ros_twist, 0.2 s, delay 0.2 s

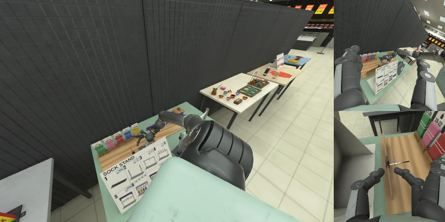R 521 -389 139, 37 73 -58, 89 -45 0, 21, tips 0 -20 145, 23 99 133, 0 19 147, -23 102 129. L 455 157 597, 29 -95 -7, -88 -30 38, 126, tips 0 76 145, 23 -74 147, 0 -74 147, -23 -74 147. Base. Head -60 40. Camera 97 -75 892, 38 -67 -64, -87 -50 0

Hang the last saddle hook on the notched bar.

right_twist: {linear: {x: 0.019, y: 0.061, z: -0.026}, angular: {x: 0.02, y: 0.01, z: 0.11}}
right_gripper: {position: 0.022}
right_thumb: {thumb_x: 0.000, thumb_y: 0.000, thumb_z: 0.000}
right_index: {index_x: 0.000, index_y: 0.000, index_z: 0.000}
right_middle: {middle_x: 0.000, middle_y: 0.000, middle_z: 0.000}
right_ring: {ring_x: 0.000, ring_y: 0.000, ring_z: 0.000}
left_twist: {linear: {x: 0.000, y: 0.000, z: 0.000}, angular: {x: 0.00, y: 0.00, z: 0.00}}
left_gripper: {position: 0.126}
left_thumb: {thumb_x: 0.000, thumb_y: 0.000, thumb_z: 0.000}
left_index: {index_x: 0.000, index_y: 0.000, index_z: 0.000}
left_middle: {middle_x: 0.000, middle_y: 0.000, middle_z: 0.000}
left_ring: {ring_x: 0.000, ring_y: 0.000, ring_z: 0.000}
cmd_vel: {linear: {x: 0.000, y: 0.000}, angular: {z: 0.00}}
head: {pan: 0.00, tilt: 0.00}
